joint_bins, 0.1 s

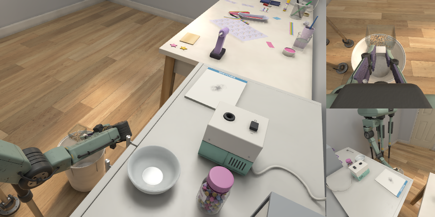R joints -97 21 25 61 40 -99 -109, 116 483 370, -79 -5 -62, -6 100 0, 25. Torso joints 523. Camera 691 -31 1239, -28 69 -67, 88 46 10

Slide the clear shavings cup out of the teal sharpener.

128 127 128 128 129 128 127 0 128
